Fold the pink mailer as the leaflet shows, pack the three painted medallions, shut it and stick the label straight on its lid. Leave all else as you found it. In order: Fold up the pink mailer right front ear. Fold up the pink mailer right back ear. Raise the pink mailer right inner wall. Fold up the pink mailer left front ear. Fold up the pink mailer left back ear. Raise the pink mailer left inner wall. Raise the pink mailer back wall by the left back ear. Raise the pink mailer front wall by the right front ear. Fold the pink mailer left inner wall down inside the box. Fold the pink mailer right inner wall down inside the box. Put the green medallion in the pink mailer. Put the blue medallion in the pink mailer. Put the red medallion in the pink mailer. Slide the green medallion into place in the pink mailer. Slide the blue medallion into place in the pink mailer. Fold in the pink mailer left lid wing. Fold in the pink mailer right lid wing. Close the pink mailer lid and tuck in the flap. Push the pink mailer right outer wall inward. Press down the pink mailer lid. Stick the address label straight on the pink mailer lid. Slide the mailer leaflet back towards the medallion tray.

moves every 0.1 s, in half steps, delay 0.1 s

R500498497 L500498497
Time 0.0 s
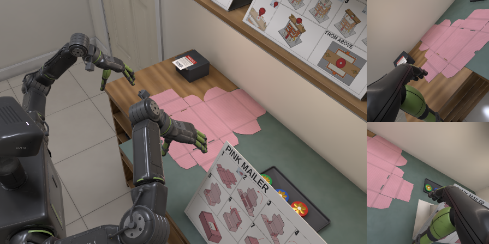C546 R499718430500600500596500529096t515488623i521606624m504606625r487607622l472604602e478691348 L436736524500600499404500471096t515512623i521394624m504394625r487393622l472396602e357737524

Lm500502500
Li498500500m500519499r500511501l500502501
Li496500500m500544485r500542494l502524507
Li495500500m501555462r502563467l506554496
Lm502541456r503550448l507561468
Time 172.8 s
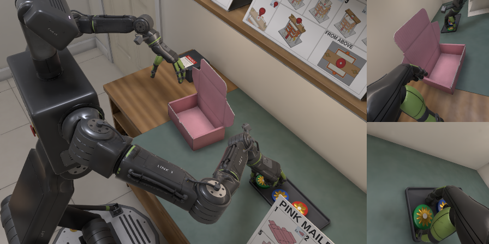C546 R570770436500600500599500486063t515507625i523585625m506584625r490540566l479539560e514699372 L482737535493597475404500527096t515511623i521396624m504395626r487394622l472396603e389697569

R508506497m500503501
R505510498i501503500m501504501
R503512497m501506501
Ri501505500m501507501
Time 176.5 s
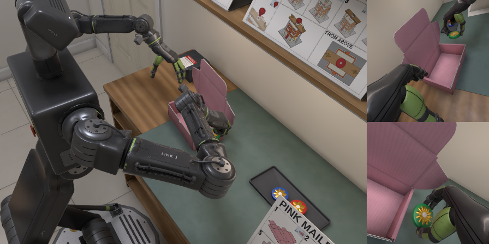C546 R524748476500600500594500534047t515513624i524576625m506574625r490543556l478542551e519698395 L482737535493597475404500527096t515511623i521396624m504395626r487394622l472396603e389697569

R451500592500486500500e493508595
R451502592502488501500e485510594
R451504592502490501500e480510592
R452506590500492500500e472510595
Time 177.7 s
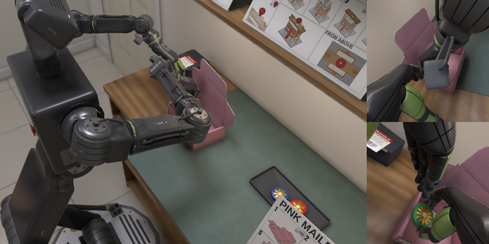C546 R502752521500600500589500545047t515513624i524576625m506574625r490543556l478542551e507701437 L482737535493597475404500527096t515511623i521396624m504395626r487394622l472396603e389697569

hold
R499496497
hold
R500496496
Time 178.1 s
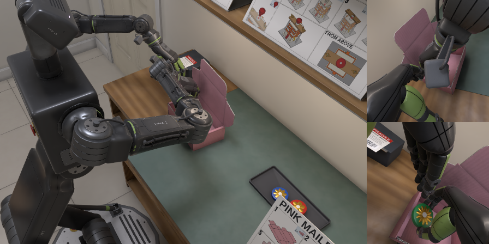C546 R502751521500600500589500545047t515513624i524576625m506574625r490543556l478542551e507701437 L482737536493597475404500527096t515511623i521396624m504395626r487394622l472396603e389697569

hold
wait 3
R499504497
R501534498
R502568496
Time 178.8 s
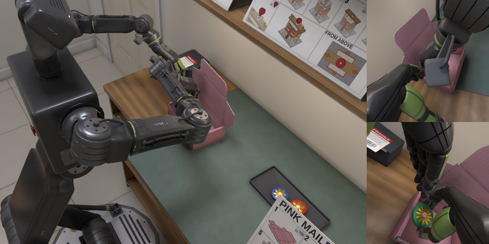C546 R502753521500600500589500545047t515513624i524576625m506574625r490543556l478542551e507703437 L482737536493597475404500527096t515511623i521396624m504395626r487394622l472396603e389697569

R500578496
R499568497i497484497m501491497e486528503
R501548498
R499530497
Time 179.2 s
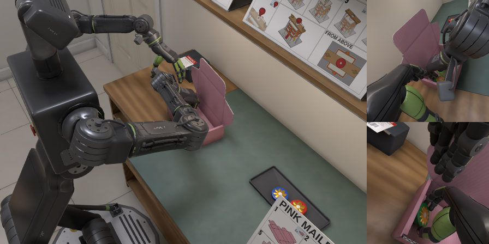C546 R502767521500600500589500545045t514514624i525576625m506571625r490543556l478542551e504708437 L482737536493597475404500527096t515511623i521396624m504395626r487394622l472396603e389697569

R498526495i498486498m500492498
hold
hold
hold
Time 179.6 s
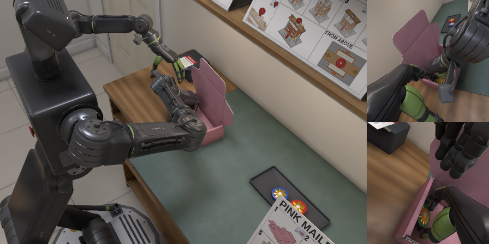C546 R502768521501600501589499546045t513513624i525576626m506571623r490543556l478542551e504709437 L482737535493597475404500527096t515511623i521396624m504395626r487394622l472396603e389697569

hold
R497504497t502516498i499492499m500495499
R496496498t501503500i500499500m500499500
R494458499t500498500i500502500m500502500
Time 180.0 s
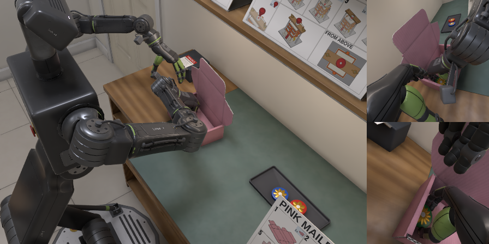C546 R502770521501600500589499545044t512514624i525576626m505571624r490543556l478542551e503710437 L482737535493597475404500528096t515511623i521396624m504395626r487394622l472396603e389697569

R492416499t500496500i500504500m500504500
R503398484t501493500i500509500m500510500r500499501l500499501e527452492
R511410464t502491500i499513500m500515501r500499502l500500503e535454476
R528444436t502494500i499509500m501513501r500498506l500499504e541470446
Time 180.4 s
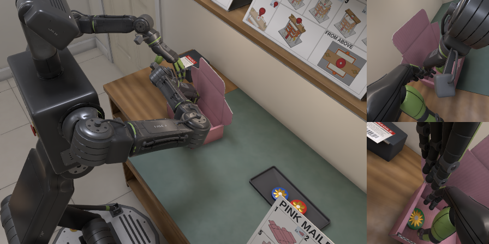C546 R502754519501600500589499545057t513508624i525583626m505578624r490542556l478541552e509701434 L482737536493597475404500527096t515511623i521396624m504395626r487394622l472396603e389697569

R540478413r500499504l501497504
R547494403r500499506l501498505
R548496401m500501500r500499505l501499503
R547496403m500501500r500499503e525488397
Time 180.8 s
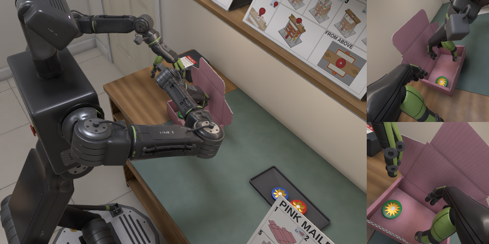C546 R511749501500600500589500545070t514504624i524589626m506588625r490541563l478539557e517700414 L482737535493597475404500527096t515511623i521396624m504395626r487394622l472396603e389697569

R547496403r500500502l501500502e519482397
R547494403t501501500e511482394
R547496403e503484392
R549496403e494482393
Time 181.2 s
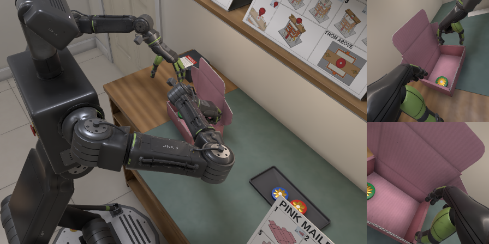C546 R520748482500600500589500546071t515504624i524589626m506589625r490540566l479539559e519697397 L482737536493597475404500527096t515511623i521396624m504395626r487394622l472396603e389697569

R550496404e486480396
R556500411500502500500e482478407
R566506419500506500500e480480421
R578508427500510500500
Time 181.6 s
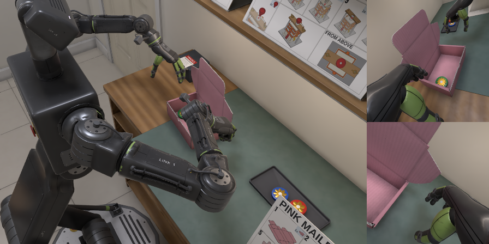C546 R533748460500600500590500545070t515504624i524589626m506589625r490540566l479539560e516692370 L482737535493597475404500527096t515511623i521396624m504395626r487394622l472396603e389697569

R581510433500512500500
R583512436498512499500
R583512436498512499500
R583512436501512498500
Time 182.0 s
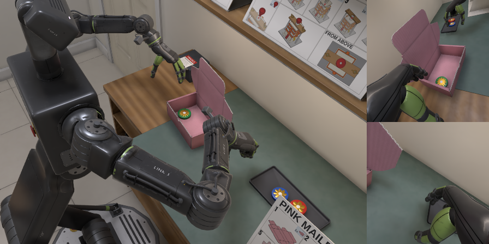C546 R551751445500600500593501537070t515504624i524589626m506589625r490540566l479539560e512690361 L482737535493597475404500527096t515511623i521396624m504395626r487394622l472396603e389697569

R583512436501512498500e491490481
R583512434500514500500e496490489
R583510436500514500500
R581512435501512498500
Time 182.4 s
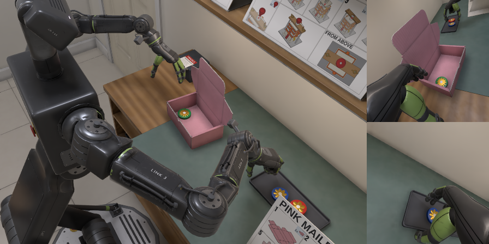C546 R569754431499600500596501527070t515504624i524589626m506589625r490540566l479539560e510688358 L482737535493597475404500527096t515511623i521396624m504395626r487394622l472396603e389697569

R575510439501510498500
R545506461501508498500
R514500489
hold
